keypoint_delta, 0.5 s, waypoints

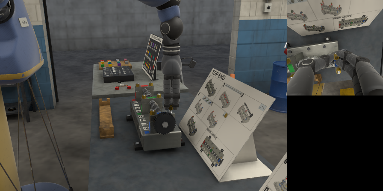R 92 321 876, 0 100 0, -4 0 -100, 4, tips 0 -14 176, 15 13 177, -15 12 178. Base. Camera 513, -1 31 95, 100 2 0

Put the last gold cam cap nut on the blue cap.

R500513500501500496501500505t500505498i500495498m500496498 B500500500
